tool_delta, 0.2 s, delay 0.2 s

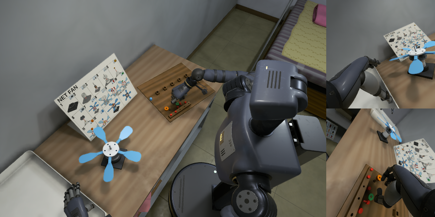R 137 1007 751, -10 99 9, -83 -3 -55, 12, tips 17 27 106, 17 66 108, 6 43 74, -10 40 66, -21 39 60. L -292 937 182, -10 82 56, 60 50 -62, 96, tips 15 12 123, 21 -106 124, 4 -106 125, -12 -107 122, -28 -104 102. Base. Camera 1088, 4 82 57, 100 -5 0

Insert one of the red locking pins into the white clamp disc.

R502436533499499487499t500500499i499500500m500500500r500500499l500500499 L500500500500500500500 B500500500
